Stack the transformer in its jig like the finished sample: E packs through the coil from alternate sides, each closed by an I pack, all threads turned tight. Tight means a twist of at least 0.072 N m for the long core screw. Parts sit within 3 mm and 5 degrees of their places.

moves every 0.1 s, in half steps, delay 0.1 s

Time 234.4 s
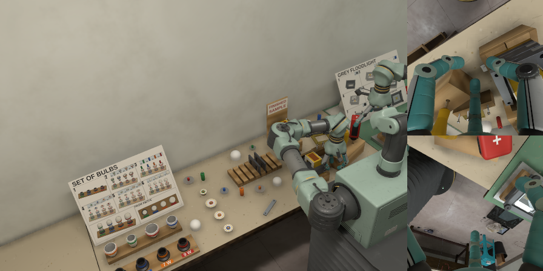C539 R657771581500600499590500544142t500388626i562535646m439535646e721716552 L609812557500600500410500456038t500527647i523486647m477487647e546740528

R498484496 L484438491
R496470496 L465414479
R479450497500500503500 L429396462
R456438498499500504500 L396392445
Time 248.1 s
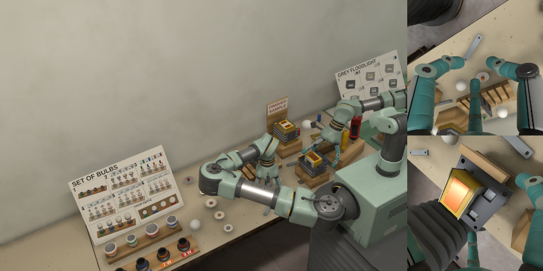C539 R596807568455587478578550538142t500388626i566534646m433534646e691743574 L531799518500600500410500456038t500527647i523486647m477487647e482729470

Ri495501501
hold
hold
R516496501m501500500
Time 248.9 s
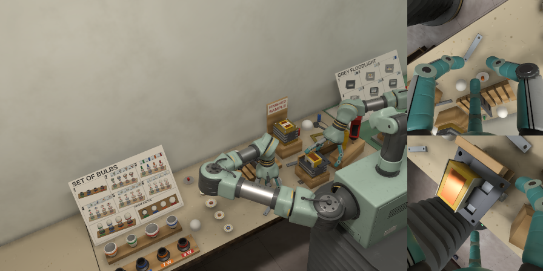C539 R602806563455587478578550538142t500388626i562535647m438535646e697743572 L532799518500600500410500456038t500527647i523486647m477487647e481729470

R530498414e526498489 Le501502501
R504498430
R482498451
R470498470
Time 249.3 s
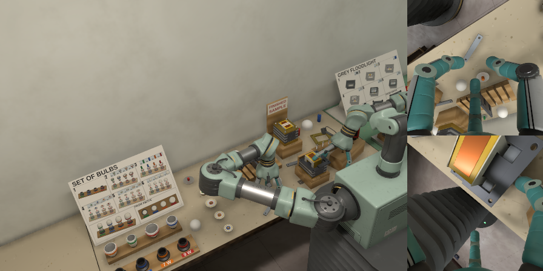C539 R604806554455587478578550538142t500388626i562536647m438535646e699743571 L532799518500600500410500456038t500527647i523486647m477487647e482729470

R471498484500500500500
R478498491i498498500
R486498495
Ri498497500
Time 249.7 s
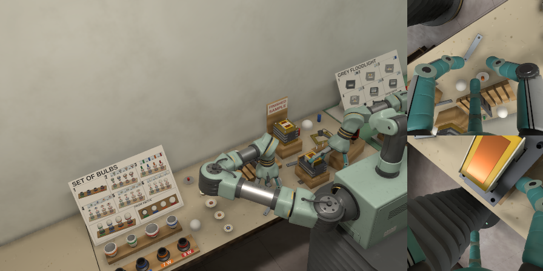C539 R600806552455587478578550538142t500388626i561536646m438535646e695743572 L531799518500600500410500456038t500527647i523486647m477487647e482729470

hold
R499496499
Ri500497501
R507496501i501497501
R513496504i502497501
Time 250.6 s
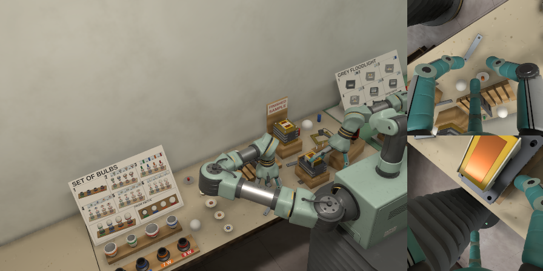C539 R601806553455587478578550538142t500388626i562534647m438535646e696743572 L532799518500600500410500456038t500527647i523486647m477487647e482729470

R501498499
hold
R501496499t500519514i497499500m504498500
R501486499t500542520i489495500m511494500
R501470499i489494500m511494500
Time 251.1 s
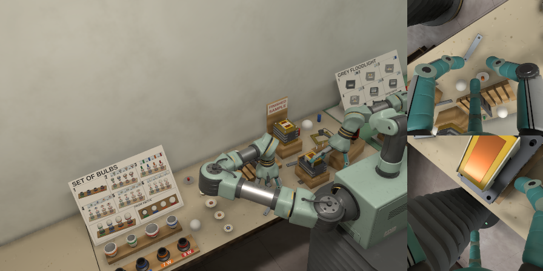C539 R601806553455587478578550538135t500407639i558533647m443533647e697743572 L531799518500600500410500456038t500527647i523486647m477487647e482729470

R500446497t500524507i489494500m511494500
R499428499500498500500t500510502i489494500m511494500
R492428506503490497500t500506501i489494500m511494500
R481442518504478493500t500505500i489494500m511494500
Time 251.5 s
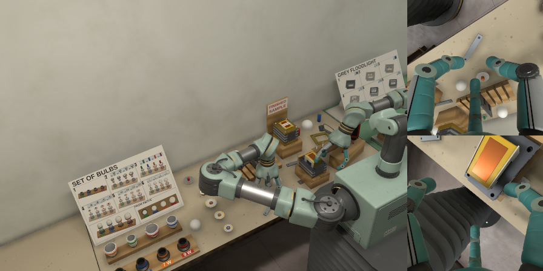C539 R601798553455587478578550539096t500433647i544526647m456525646e697738571 L532799518500600500410500456038t500527647i523486647m477487647e482729470

R458462543511452485500t500507500i490494500m510494500
R435480565517428478500t500511500i490494500m510494500
R416488583524406473500t500514500i490494500m510494500
R405492592530392473500t500514500i490494500m510494500
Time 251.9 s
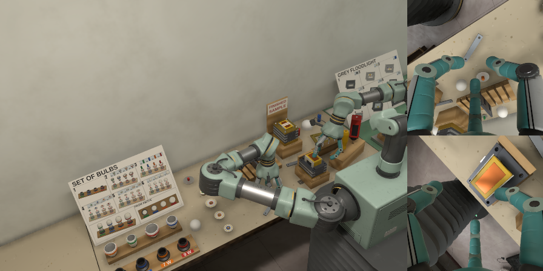C539 R594794562471592474566539564070t500445647i532519647m468518647e681731576 L532799518500600500410500456038t500527647i523486647m477487647e482729470

R401492597537386477500t500511500i490494500m510494500
R401494597540384483500t500512500i491495500m509495500
R404502596543384488500t500512500i496497500m504498500
R409516593544388494500t500513500i496498500m503498500
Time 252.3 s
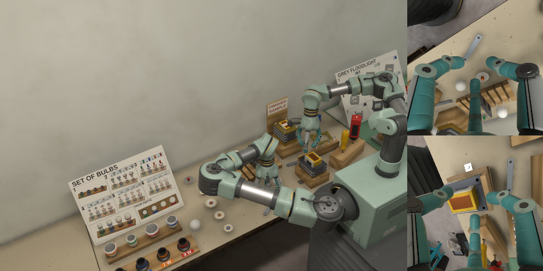C539 R578794578497599484514516598043t500462647i522512647m478513647e651723575 L531799518500600500410500456038t500527647i523486647m477487647e482729470

R424542580537404498500t500513500i498499500m502499500
R442570564531424501500t500513500
R465594541520452502500t500508497i490494496m511494496
R484606523511474502500t500503500i500499500m501500500
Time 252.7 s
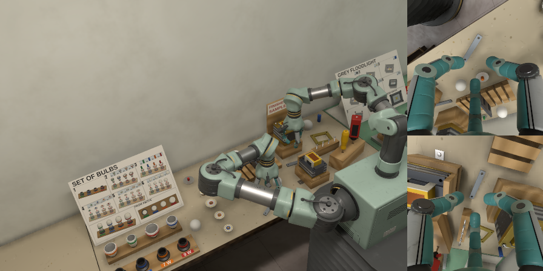C539 R569802588501600498477503597029t500475646i518511646m482511646e635727572 L531799518500600500410500456038t500527647i523486647m477487647e482729470

R495592509t500502500i502501500
R500570503t500501501m495503502
R501540499m497501501
hold
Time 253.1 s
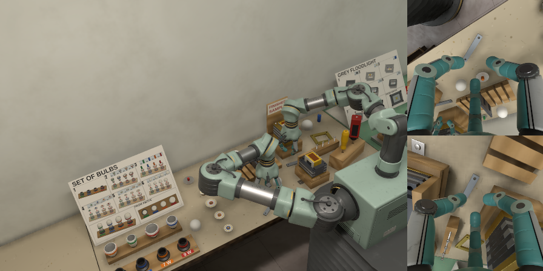C539 R568815589501600500473501596030t500477646i520511646m481511647e633734573 L531799518500600500410500456038t500527647i523486647m477487647e482729470

hold
hold
hold
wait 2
R504498498
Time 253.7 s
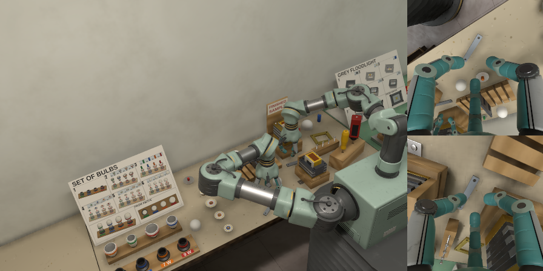C539 R568816589500600500473500596030t500477646i520512646m480511647e633735573 L531799518500600500410500456038t500527647i523486647m477487647e482729470

R506498500
hold
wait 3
R503508497
R503518497500498500500
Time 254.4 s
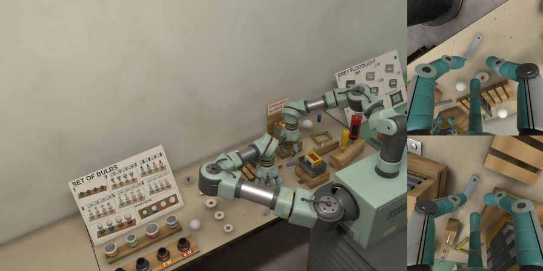C539 R568816589500600500473500596030t500477646i520512646m480511647e634735573 L531799518500600500410500456038t500527647i523486647m477487647e482729470

R504536496
R504550496
R504562496501498501500
R504566496501498501500
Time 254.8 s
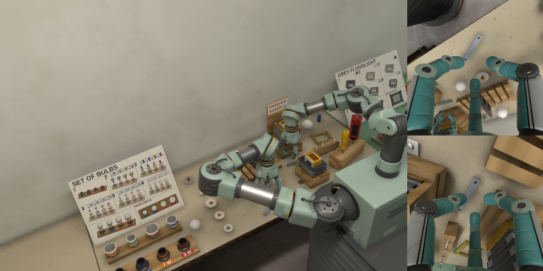C539 R568822589500600500472500596030t500477646i520512646m480511647e633740573 L531799518500600500410500456038t500527647i523486647m477487647e482729470

R504564496
R503556497
R503538497500498500500
hold
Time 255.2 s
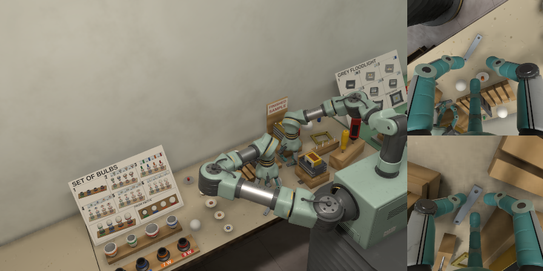C539 R568831589500600500471500596030t500477646i520512646m480511647e632746573 L531799518500600500410500456038t500527647i523486647m477487647e482729470

hold
hold
hold
Rt500504500i497499500m504498500
Rt500505500i497498500m505497500
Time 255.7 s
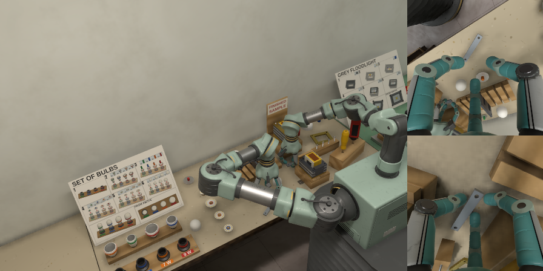C539 R568833589500600500470500596027t500479647i519511646m481511647e632746572 L531799518500600500410500456038t500527647i523486647m477487647e482729470

Rt500505500i497498501
Rt500501500i497498501m505497500
Rt500499500i496498500m505497500
Ri495497500m506497500
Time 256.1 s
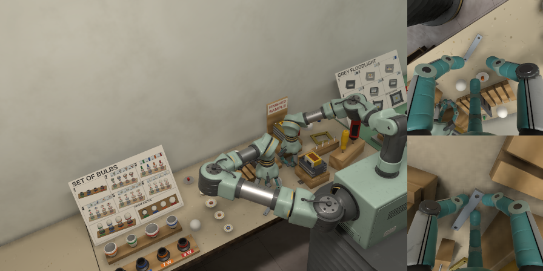C539 R568833589500600500470500596022t500480647i517510647m485509647e632746572 L531799518500600500410500456038t500527647i523486647m477487647e482729470

Ri495497499m506496499
Ri495497500m506496499
Ri495497499m506496499
Ri495497499m506496499
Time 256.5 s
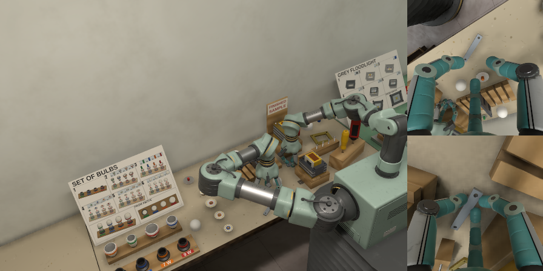C539 R568833589500600500470500596015t500478647i511507647m490507648e632746572 L531799518500600500410500456038t500527647i523486647m477487647e482729470

Ri495497499m506496499
Ri496497500m506496499
Ri496497500
Ri495496500
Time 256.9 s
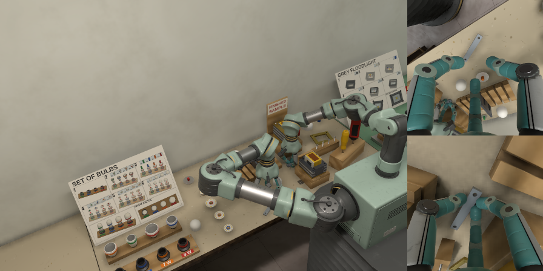C539 R568832589500600500470500596011t500477648i508505647m493505648e632746572 L531799518500600500410500456038t500527647i523486647m477487647e482729470

Rt500514494i486491490m516489489
Rt500526486i473484476m529482474
Rt500535478i465479462m537477460
Rt500533479i466480464
Rt500526484i468482467m535480464
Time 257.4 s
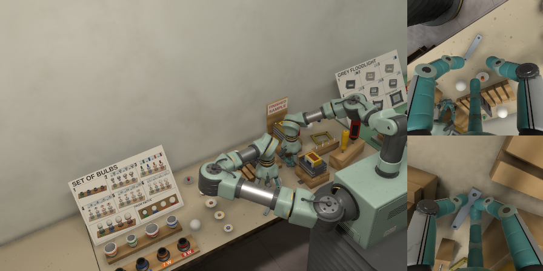C539 R568832589500600500470500595001t500484644i505503645m495502646e632746572 L531799518500600500410500456038t500527647i523486647m477487647e482729470

Rt500526483i467481466m535480463
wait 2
R504492498
R504476498
R504446498
R503412500
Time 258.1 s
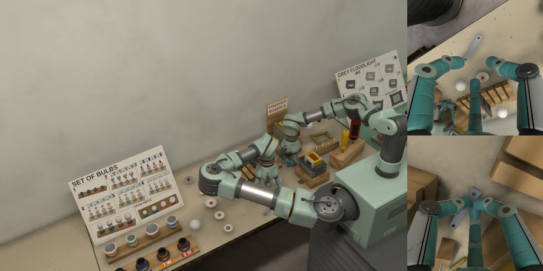C539 R568831589500600500470500595002t500484644i505503645m495503646e632744573 L531799518500600500410500456038t500527647i523486647m477487647e482729470

R503386497
R503372497500504500500t500527483
R505366491500518500500
R506364487500536500500
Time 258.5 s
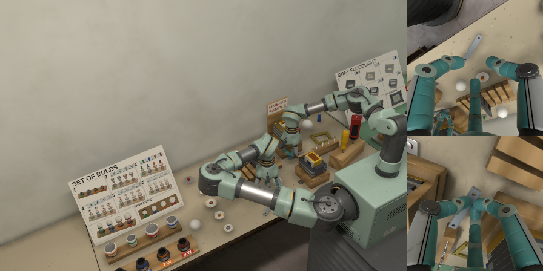C539 R568815589500600500471500596002t500484644i505503645m495503646e635733573 L531799518500600500410500456038t500527647i523486647m477487647e482729470

R512364478500562500500
R514368470500584500500
R517382464500602500500
R517402461500612500500
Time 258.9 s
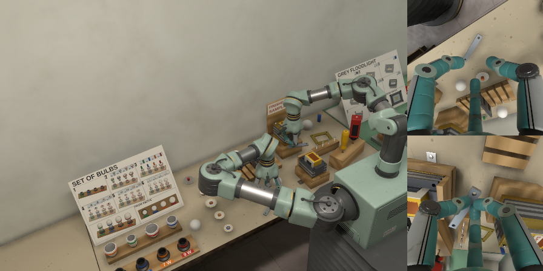C539 R570796586500600500502500600002t500484644i505503645m495503646e638720571 L531799518500600500410500456038t500527647i523486647m477487647e482729470

R518434460500616500500
R517460458499618501500
R518480460499618501500
R517492461499618501500
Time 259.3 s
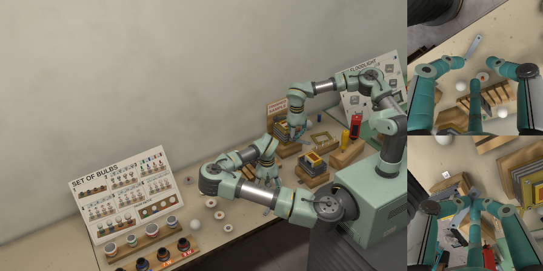C539 R572785580500600500558500582002t500484645i505503645m495503646e642715571 L531799518500600500410500456038t500527647i523486647m477487647e482729470

R517496461500618500500
R517496461500618500500
R518498460499618499500
R518496460500618500500
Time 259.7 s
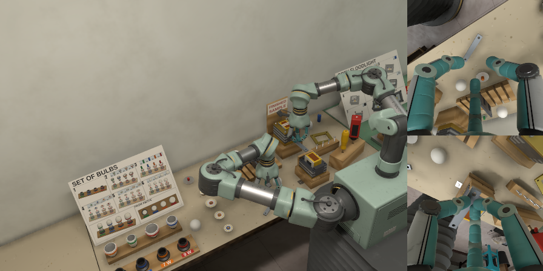C539 R574785574500600500594500534002t500484645i505503645m495503646e644715571 L531799518500600500410500456038t500527647i523486647m477487647e482729470

R518498460500618500500
R518498460500618500500
R517498458499618501500
R515498460499620501500
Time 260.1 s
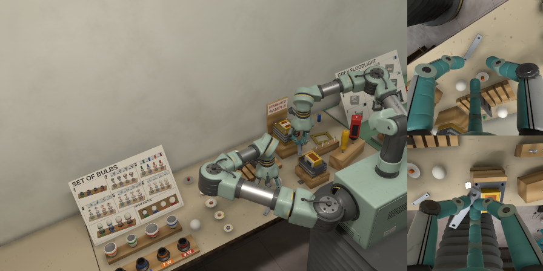C539 R576785568500600500596500474002t500484645i505503645m495503646e646716572 L531799518500600500410500456038t500527647i523486647m477487647e482729470

R517498461500620500500e507504504
R517496461500620500500
R518496460500618500500
R517496458500618500500
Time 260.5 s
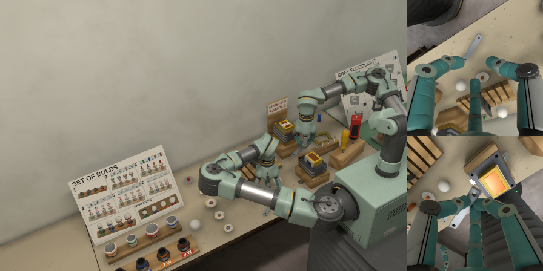C539 R578785563500600500563500423002t500484645i505503645m495503646e647716572 L531799518500600500410500456038t500527647i523486647m477487647e482729470

R518498460500618500500
R517498461499618501500
R517498461499618501500
R517498461499618501500
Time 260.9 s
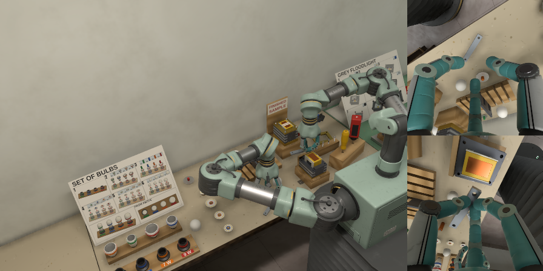C539 R581785556500600500500500400002t500484645i505503645m496503646e648718573 L531799518500600500410500456038t500527647i523486647m477487647e482729470

R517498461500620500500
R515502460500618500500
R517518458500618500500
R515538460500612500500
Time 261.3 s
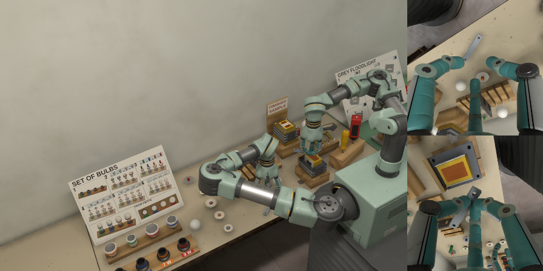C539 R582785551500600500448500414002t500483645i505503645m496503646e648722574 L531799518500600500410500456038t500527647i523486647m477487647e482729470

R514564467500596500500
R512582475499576501500
R509580484499550501500
R507564490
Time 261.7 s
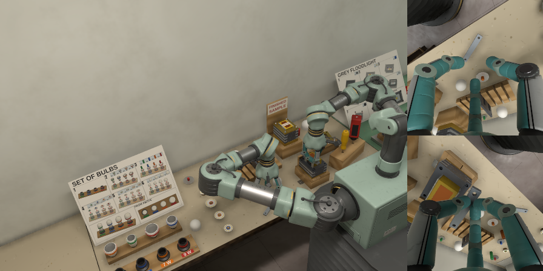C539 R584797546500600500413500451002t500483645i505503645m496503646e647732576 L531799518500600500410500456038t500527647i523486647m477487647e482729470

R504538496
R503518497
hold
hold
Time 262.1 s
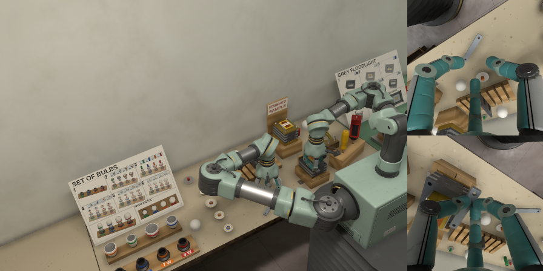C539 R584802546500600500410500456002t500483645i505503645m496503646e647736576 L531799518500600500410500456038t500527647i523486647m477487647e482729470

hold
hold
R506504500
R510512501
R511522502
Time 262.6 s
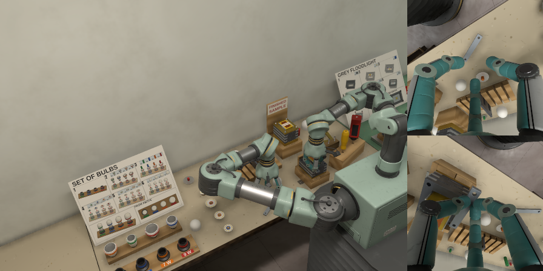C539 R585802546500600500410500456002t500483645i505503645m496503646e648736576 L531799518500600500410500456038t500527647i523486647m477487647e482729470

R509528502
R506528500
R503522500
R501514499
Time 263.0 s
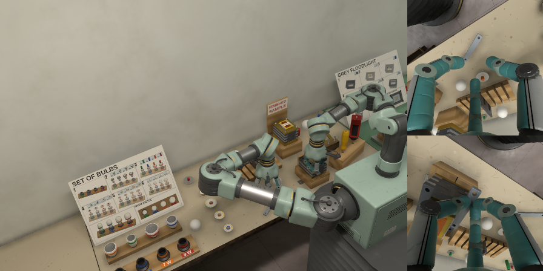C539 R585807546500600500410500456002t500483645i505503645m496503646e648739577 L531799518500600500410500456038t500527647i523486647m477487647e482729470

hold
hold
hold
hold
R501498499
